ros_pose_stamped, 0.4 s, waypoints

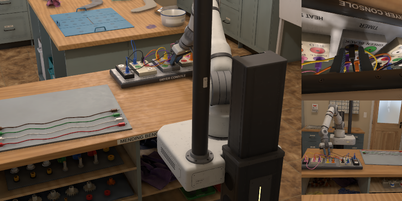R 795 -133 76, 53 21 -82, -36 93 1, 26. Base. Camera -1238 728 937, 85 -30 -44, -35 -94 -2
pose: {position: {x: 0.7950, y: -0.1328, z: 0.0757}, orientation: {x: -0.172, y: 0.939, z: 0.059, w: 0.292}}
gripper: {position: 0.0262}
base: {forward: 0.0000, left: 0.0000, turn_left: 0.000}

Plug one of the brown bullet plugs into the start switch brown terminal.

pose: {position: {x: 0.7590, y: -0.1226, z: 0.1504}, orientation: {x: -0.207, y: 0.943, z: 0.056, w: 0.253}}
